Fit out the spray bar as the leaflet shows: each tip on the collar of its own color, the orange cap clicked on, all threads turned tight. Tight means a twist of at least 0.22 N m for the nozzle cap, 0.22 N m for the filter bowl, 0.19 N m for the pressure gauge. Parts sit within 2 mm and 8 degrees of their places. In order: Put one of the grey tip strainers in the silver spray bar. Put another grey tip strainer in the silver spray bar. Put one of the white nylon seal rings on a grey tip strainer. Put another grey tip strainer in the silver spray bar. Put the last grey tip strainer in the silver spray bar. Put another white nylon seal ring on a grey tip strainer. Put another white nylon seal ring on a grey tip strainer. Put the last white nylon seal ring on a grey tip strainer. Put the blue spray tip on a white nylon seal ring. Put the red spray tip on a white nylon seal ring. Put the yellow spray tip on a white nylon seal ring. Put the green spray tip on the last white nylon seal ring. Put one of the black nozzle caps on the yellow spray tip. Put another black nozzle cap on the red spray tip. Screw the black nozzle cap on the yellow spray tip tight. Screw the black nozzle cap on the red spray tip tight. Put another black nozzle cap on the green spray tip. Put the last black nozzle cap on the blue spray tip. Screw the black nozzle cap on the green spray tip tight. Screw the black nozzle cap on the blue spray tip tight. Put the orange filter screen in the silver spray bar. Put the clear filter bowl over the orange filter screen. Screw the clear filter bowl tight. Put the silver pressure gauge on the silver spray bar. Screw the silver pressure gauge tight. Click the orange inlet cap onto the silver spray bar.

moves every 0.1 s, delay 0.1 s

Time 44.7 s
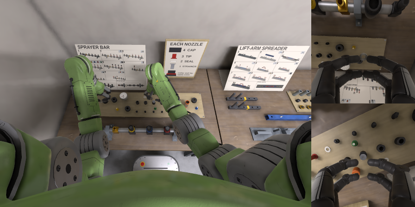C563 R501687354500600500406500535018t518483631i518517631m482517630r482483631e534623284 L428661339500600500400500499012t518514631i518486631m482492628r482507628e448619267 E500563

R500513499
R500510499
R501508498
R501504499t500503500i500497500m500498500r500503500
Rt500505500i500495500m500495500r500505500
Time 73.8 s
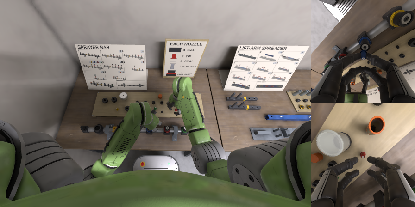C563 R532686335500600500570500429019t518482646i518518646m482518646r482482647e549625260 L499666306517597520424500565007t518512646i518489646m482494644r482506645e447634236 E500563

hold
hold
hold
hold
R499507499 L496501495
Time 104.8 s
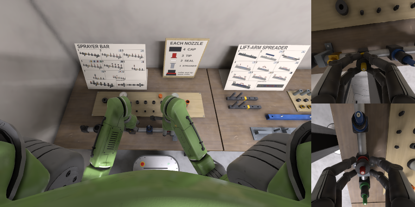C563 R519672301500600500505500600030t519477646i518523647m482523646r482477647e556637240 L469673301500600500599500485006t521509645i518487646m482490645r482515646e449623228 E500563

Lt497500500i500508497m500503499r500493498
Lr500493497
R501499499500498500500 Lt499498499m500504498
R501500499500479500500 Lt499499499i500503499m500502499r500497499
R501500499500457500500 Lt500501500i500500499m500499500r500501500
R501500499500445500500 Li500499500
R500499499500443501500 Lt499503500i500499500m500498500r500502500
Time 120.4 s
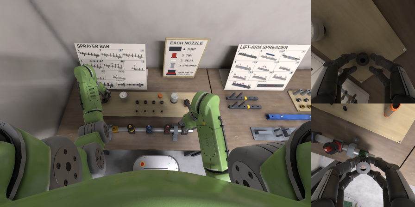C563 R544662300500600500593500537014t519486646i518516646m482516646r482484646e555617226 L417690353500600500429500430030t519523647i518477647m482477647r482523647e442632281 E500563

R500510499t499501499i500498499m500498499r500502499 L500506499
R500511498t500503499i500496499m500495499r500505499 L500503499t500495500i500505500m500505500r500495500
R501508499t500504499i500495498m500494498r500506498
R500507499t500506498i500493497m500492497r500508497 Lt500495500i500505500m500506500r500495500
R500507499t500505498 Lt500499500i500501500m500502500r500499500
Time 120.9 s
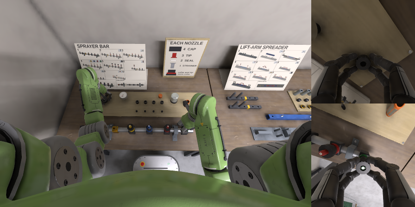C563 R544667301500600500593500537013t519486646i518515646m482515646r482485646e555619225 L417693354500600500429500430022t519519647i518480647m482481647r482519647e442633280 E500563

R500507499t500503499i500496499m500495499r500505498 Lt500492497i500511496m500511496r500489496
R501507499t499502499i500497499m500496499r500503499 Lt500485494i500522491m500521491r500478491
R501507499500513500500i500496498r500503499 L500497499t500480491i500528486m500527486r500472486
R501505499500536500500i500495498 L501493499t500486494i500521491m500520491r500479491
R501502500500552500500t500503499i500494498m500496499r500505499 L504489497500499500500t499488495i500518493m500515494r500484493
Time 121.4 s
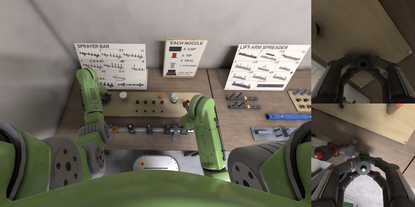C563 R544671300500600500597500524012t519487646i518515645m482514646r482485645e556621225 L417693354500600500429500430010t520513645i518487645m482489644r482512644e442633280 E500563

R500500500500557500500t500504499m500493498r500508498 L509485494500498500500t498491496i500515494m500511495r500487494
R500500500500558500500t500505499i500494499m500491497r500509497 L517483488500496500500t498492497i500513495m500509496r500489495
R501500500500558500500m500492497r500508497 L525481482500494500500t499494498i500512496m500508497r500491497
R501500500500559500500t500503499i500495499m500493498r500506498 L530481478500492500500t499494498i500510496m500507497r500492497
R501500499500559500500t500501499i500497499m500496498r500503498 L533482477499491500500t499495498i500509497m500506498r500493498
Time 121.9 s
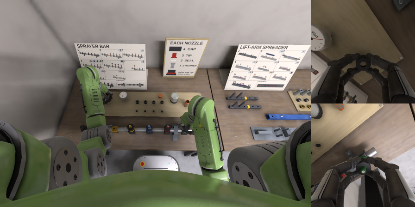C563 R544671300500600500569500428010t519487646i518514645m482515646r482486646e555627226 L425684348499600501434500425010t519513645i518487645m482489645r482512645e446635273 E500563

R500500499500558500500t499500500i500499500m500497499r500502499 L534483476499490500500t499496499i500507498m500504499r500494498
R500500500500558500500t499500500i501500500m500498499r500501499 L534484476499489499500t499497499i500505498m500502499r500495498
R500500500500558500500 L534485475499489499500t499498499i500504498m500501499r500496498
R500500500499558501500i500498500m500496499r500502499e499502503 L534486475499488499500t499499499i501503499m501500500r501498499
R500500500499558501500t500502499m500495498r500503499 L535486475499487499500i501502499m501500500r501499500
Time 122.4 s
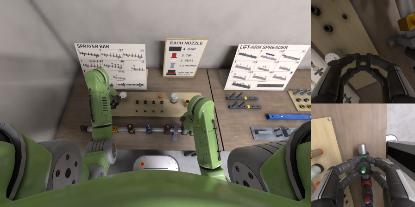C563 R544671301500600500470500405013t518486646i518515645m482516646r482485645e555631228 L443675335499600501449500414011t519513646i518486645m482487645r482513645e452635260 E500563

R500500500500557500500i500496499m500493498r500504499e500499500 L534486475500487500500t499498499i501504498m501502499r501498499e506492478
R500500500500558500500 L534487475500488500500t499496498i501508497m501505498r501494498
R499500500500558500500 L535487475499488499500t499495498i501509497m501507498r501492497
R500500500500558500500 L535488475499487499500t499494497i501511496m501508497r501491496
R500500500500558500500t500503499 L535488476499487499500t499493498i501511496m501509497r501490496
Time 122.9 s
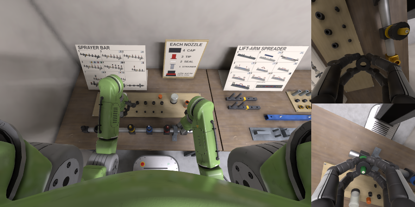C563 R544673301500600500402500481012t518486646i518514645m482515646r482485646e555635229 L461670322499600501471500404011t519513645i518486645m482488645r482513645e454635250 E500563

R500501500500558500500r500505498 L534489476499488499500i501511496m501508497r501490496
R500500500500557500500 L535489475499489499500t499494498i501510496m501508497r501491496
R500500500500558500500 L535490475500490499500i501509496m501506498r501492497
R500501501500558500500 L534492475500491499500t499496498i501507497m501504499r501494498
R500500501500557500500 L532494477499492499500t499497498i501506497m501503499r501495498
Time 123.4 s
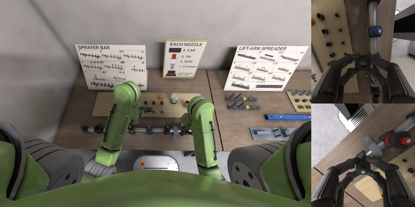C563 R544673301500600500436500577012t519486646i518514645m482515646r482485646e555639230 L480664309499600501491501400010t519513645i518487645m482488645r482512645e452630243 E500563

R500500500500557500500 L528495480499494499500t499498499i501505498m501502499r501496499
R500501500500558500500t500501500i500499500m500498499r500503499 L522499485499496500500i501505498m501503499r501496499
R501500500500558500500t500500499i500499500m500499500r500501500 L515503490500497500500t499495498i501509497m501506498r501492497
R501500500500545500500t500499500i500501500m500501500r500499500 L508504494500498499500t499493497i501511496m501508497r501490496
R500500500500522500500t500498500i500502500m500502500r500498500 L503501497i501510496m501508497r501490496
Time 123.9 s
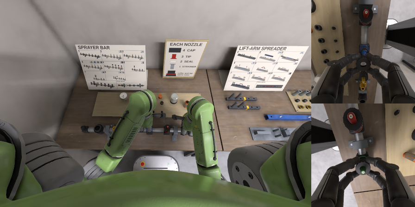C563 R544673301500600500535500594013t519485646i518514645m482515646r482484646e555639230 L492664301499600501500501400011t519514645i518486645m482488645r482513645e451629242 E500563

R500500500500506500500t500498500i500503500m500503500r500498500 L501500499t499494498i501510496m501507497r501491496
Rt500498500i500504500m500503500r500497500 Li501510496m501507497r501491496
Rt500494500i500506500m500506500r500494500 Li501510496m501507497r501491496
Rt500493500i500505501r500493500 Li501509497m501506498r501492497
Rt500496500i500504501m500504500r500496500 Lt499495498i501509497m501506498r501493497
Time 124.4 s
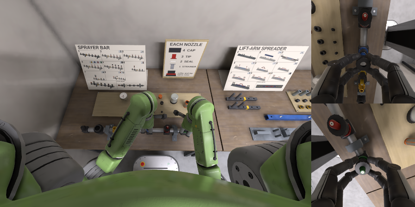C563 R544674301500600500545500589024t519480646i518519645m482520646r482480646e555639230 L492664301500600500500500400010t519513645i518487645m482488645r482512645e451629242 E500563

Li501508497m501505498r501493497
Rm500501500 Lt499496498i501508497m501505498r501494497
R499500499 Li501507498m501504499r501494498
Ri500501500 Li501507497m501504498r501494498
Lt499495498i501509496m501506498r501493497
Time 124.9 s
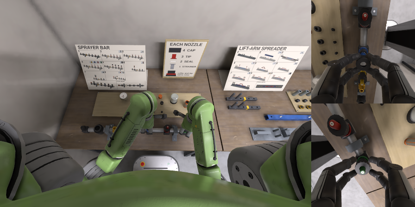C563 R543674301500600500545500589029t519477646i518522646m482523647r482477646e555639230 L492664301500600500500500400011t519513645i518486645m482488645r482513645e451629242 E500563

Li502510496m502507497r502492497
Lt499494498i502510496m502507498r502491497
R499499499500496500500 L500500499i502511496m502508497r502490496
R500499499500477500500 L502501499i502511496m502508497r502490496
R500500499500455500500 L504503500i502510496m502507497r502491496
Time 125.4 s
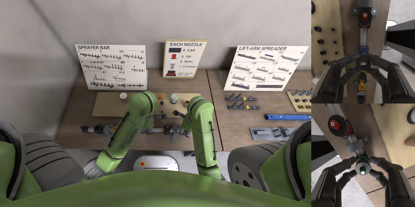C563 R543673301500600500539500592030t519477646i518523646m482523647r482477646e555639230 L492664300500600500500500400010t519513645i518487645m482488645r482512645e451630242 E500563

R500500499500445500500e500498499 L504505500499500500500t498495498i502509497m502506498r502492497e501499502
R500499500500443500500 L502506500i502508497m502505498r502493497e500499500
R499499500500443500500e500497500 L501509500500500500500t499496498i502508497m502504498r502494497e499503499
R500500499500442500500 L500510500i502507497m502504498r502494498
R500500500500442501500 L499510499i502507497m502504498r502494498
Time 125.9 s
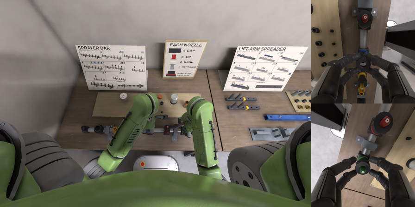C563 R543674300500600500443500582030t519477646i518523646m482523647r482477646e555637229 L494668301499600500500500400011t519513645i518487645m482488645r482512645e451631242 E500563

R500499499500443500500 L500507499t499494498i502510496m502507498r502492497
R500499499501443500500 L500507499t499493497i502512495m502509497r502490496
R500499499501443500500 L500507499t499492497i502513495m502509497r502489496
R500499500500443500500 L500507500t499493497i502512495m502509497r502489496
R499500500500443500500 L500506500500504500500i502511495m502508497r502490496
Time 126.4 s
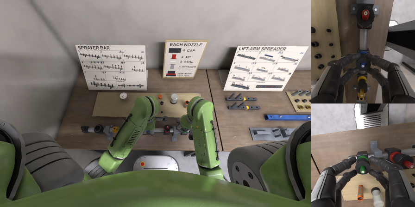C563 R543674300500600500401500490030t519477646i518523646m482523647r482477646e555633228 L494672301500600500500500400010t519513645i518487645m482488645r482512645e451634242 E500563

R500500500500443500500 L499504500500524500500t499494498i502510496m502507498r502491497
R500500499500442500500 L500502499500546500500i502509497m502506498r502491497
R500499499501443500500 L500502499500557500500t498495498i502509497m502505498r502492497
R500499500501443500500 L500502499500560500500i502509497m502505498r502492497
R500499500500443500500 L500503499500560500500i502508497m502505498r502493497
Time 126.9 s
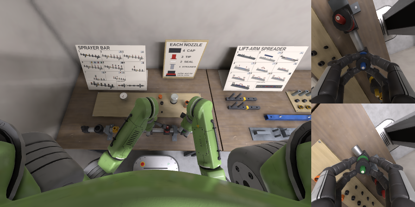C563 R543674300500600500461500408030t519477646i518523646m482523647r482477646e555628227 L494673301500600500439500421010t519513645i518487645m482488645r482512645e450631241 E500563

R500500500500443500500t500502500i500498500m500497500r500501500 L499503499500560500500t499496498i502508497m502504498r502493497
R500500500501443500500t500504500i500496500m500495500r500504500 L499502500499560500500i502508497m502505499r502493498
R500499500501446500500i500496500 L500502500499560501500t499494498i502510496m502507498r502492497
R500499500500466500500t500504500i500496500m500495500 L499502500500559501500t499492497i502513494m502510496r502489495
Rt500504500i500496500r500504500 L499503500500560500500i502514494m502510496r502488495
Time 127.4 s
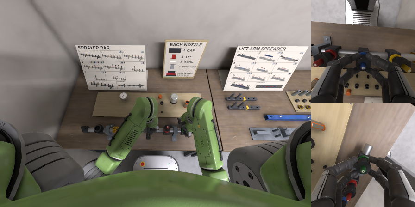C563 R543674301500600500551500414023t519480646i518520646m482519647r482479646e555624226 L494673301500600500400500507011t519513645i518487645m482488645r482512645e449628241 E500563

L499503500500560500500i502513495m502510496r502488495
R500500500500504500500r500504500 L499502500500560500500i502512495m502509497r502489496
R500500500500524500500t500506498i500489496m500488496r500509497 L499502500500560500500i502512495m502508497r502490496
R500500500500545500500t500511496i500483493m500482493r500515494 L499502500500560500500t498493497i502512495m502508497r502490496
R499500500500555500500t500508497i500489496m500487495r500510496 L499502500500560501500t498494498i502512496m502508497r502490497
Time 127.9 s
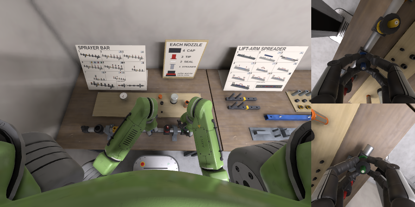C563 R543674300500600500540500408013t519485646i518514646m482513646r482485645e555626226 L494674301500600500471500596010t519513645i518487645m482488645r482512644e449623240 E500563

R499499501500557500500 L499502500500560501500i502511496m502508497r502491497
R499499501500558500500m500491496 L499502500500560500500i502512496m502508497r502491497
R500500501500558500500i500492497 L499503500500560500500t499494498i502511496m502508497r502492497e499495499
R500500501500557500500t499506498r500508497e499506502 L499503500500559500500t499495498i502510496m502507498r502492497e500501500
R500499501499558500500 L499502500500560500500i502510497m502506498r502493498
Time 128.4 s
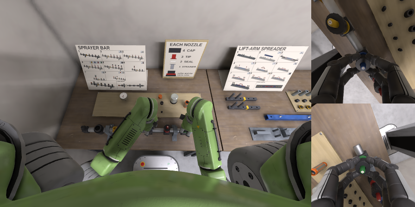C563 R543673301500600500448500414011t519486645i518513645m482512646r482486645e555630227 L494673301500600500563500577010t519512645i518486645m482488645r482512645e448619239 E500563

R500500501499558500500t499505498i500493497m500492497r500507497e499501503 L499503500500560500500t499496499i502509497m502505499r502494498e500501500
R500500500500557500500t500504498i500494498m500493497r500506498 L499503500500560501500t499497499i502506498m502504499r502496499
R500499500500557500500i500495498m500494498r500505498e500502500 L499502500500560501500t500499499i501502499m501501499r501498499e500502501
R500500500500557500500r500504498 L499503501500556500500t500501500i500499500m500499500r500500499
R500500500500557500500i500494498m500493497r500506498 L500503501500536500500t500501500i500499500r500501500
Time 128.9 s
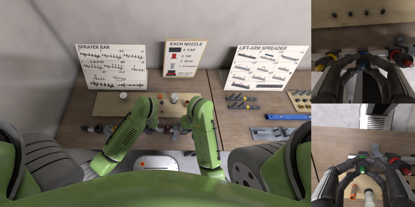C563 R543673301500600500400500503012t519485646i518514645m482513646r482486645e555631228 L494673301500600500598501480011t519513645i518486645m482487645r482513645e448618239 E500563

R500500500500557500500t499506498i500492497m500491496r500508497 L500502500500514500500t500502500i500498500m500498500r500502500
R500500500499558500500i500491496m500490495r500509496e500502501 Lt500503500i500498500m500497500r500502500
R500500500499558500500t499507497m500490496 Lt499507501i500494501m500493501r500507501
R500500499500557500500e500500499 Lt499508501i500492501m500490502r500509501
R499499499500557500500t500505498i500494498m500493497r500507498e500499498 Lt499507501i500492501m500490502r500510502
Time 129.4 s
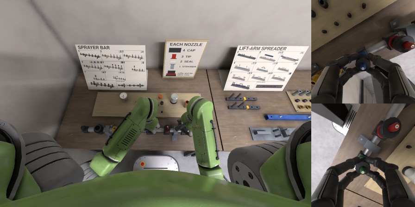C563 R543674301500600499464500593011t519486645i518513645m482512645r482486645e555634228 L494674301500600500587500450021t519518645i518481645m482483645r482517645e448618239 E500563

R499499499500558500500t500501499i500498499m500498499r500502499 Lt500503501i500497501m500494502r500505502e501503501
R499499499500554500500t500499500i500501500m500501500r500499500e500503501 Lm500499501
R499499499501534500500t500498500i500501500m500501500r500499500 Lm500501500r500499500
Rt500498500i500502500m500501500r500498500
R499500500500502500500t500497500i500502500m500502500r500497500
